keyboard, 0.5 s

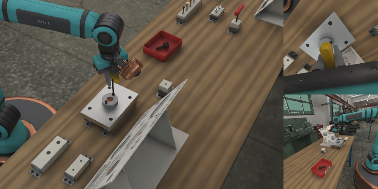R -89 888 892, 1 100 1, 87 -1 49, 17. Camera 1041, 1 73 68, 100 -2 0

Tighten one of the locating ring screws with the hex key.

> d4 s1 e58 x16
